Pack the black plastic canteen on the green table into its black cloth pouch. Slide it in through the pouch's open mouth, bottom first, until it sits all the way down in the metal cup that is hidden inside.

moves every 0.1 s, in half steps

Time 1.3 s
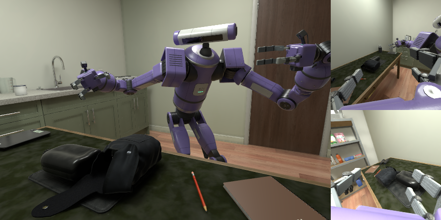C513 R423516455549512413419543460128e438531575 L601494440400507498497483598128e671549501

hold
R505502496502502501500
R511504488507504504500
R520508477511508509500
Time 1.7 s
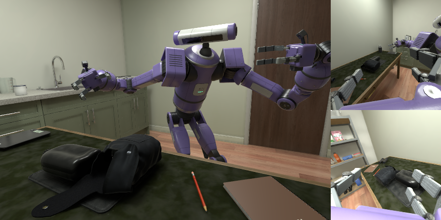C513 R424516454547515413418543463128e438529576 L601494440400507498497483598128e671549501

R526512467516512512500
R535516460520514514500
R539518456523516516500
R541518452525518517500
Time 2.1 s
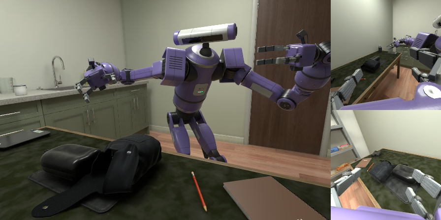C513 R432520443534535412409537480128e435514578 L601494440400507498497483598128e671549501

R539518451525518517500
R538518453525518517500e483338458
R540518454525518517500e490332437
R541518457523514516500e493366427
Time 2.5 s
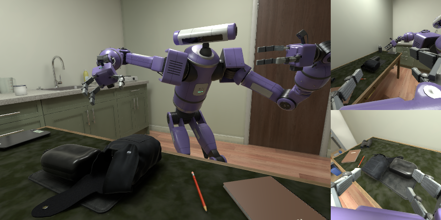C513 R441524433517554418404527499128e431479569 L601494440400507498497483598128e671549501

R539516460520512514500e488430429
R534514462518514513500e479478433
R533516459520516514500e470502420
R536516454522516517500e464518399
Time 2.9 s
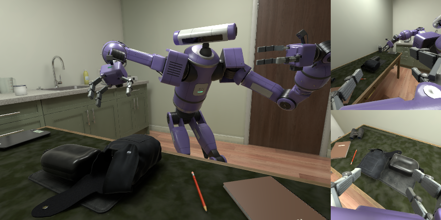C513 R448527425505566425402518510128e427470552 L601494440400507498496483598128e671549501

R539516451524518518500e466526379
R539516451523518516500e476524369
R540516454523518516500e485528360
R540518454525518517500e499526352
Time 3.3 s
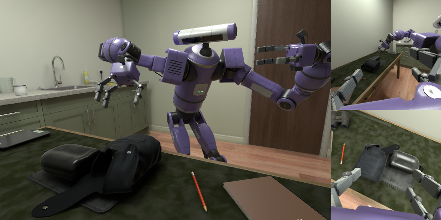C513 R458531413484579441404500527128e421476524 L601494440400507498496483598128e671549501

R539518451524516518500e516518350
R541520452524516518500e530514356
R538522453523516516500e544508364
R532524452522514515500e550502381
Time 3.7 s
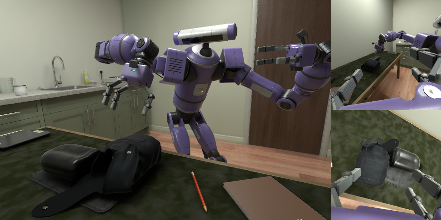C513 R466535404469585457408485536128e427479492 L601494440400507498496483598128e671549501

R524528449516510512500
R517530450511508509500
R506536453506504506500
R498538455
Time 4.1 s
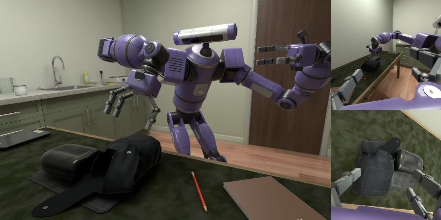C513 R469542393460586468412474540128e437478474 L601494440400507498496483598128e671549501

R494534462500500500500
R495526472
R496514486
hold
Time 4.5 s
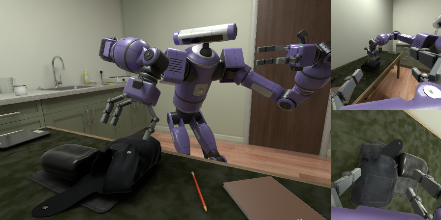C513 R468548386460586469412474540128e441479469 L601495440400507498496483598128e671549501

hold
hold
R497508489
R491518479
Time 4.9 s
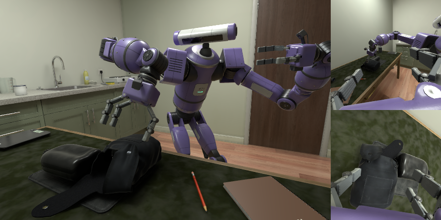C513 R468548386460586468412474540128e441479469 L601494440400507498497483598128e671549501

R487524474
R485522473
R485516473
R486508471
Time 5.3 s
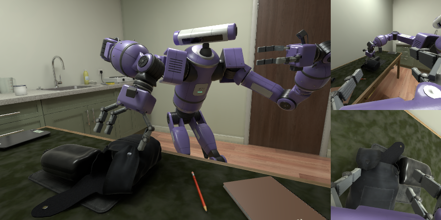C513 R465553379460586469412474540128e443480466 L601494440400507498496483598128e671549501

R486502469
R485498466
R482492462
R482490460
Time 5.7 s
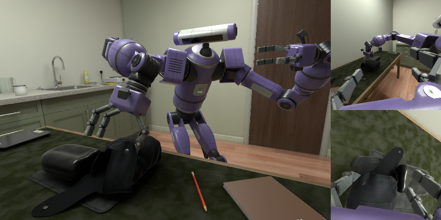C513 R461552371460586469412474540128e446480463 L601494440400507498496483598128e671549501

R482490460497500501500e523490481
R479490456
R479492451495498501500
R479500449494498503500
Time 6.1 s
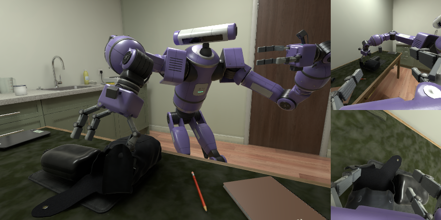C513 R457551362460586467412474540128e451479459 L601494440400507498496483598128e671549501

R479508449494498503500
R480514450494498503500
R482518451493498505500
R484524452493498505500
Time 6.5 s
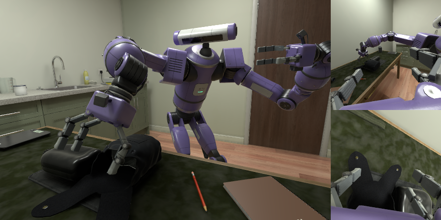C513 R453553351458583463412474540128e458481453 L601494440400507498496483598128e671549501

R486528453492498502500e535514474
R487528458
R497522482505500491500
R508516509517504478500
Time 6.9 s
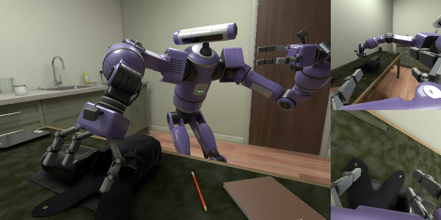C513 R451559343462585464411477540128e466485447 L601495440400507498496482598128e671549501

R517508531525506468500
R526506540529504466500
R528506544532504465500
R528504544532506465500
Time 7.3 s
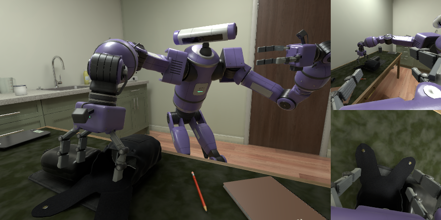C513 R456560352485598485409492540128e469488445 L601494440400507498496483598128e671549501

R523504536526504471500
R517502526519502479500
R510502515511502488500
hold
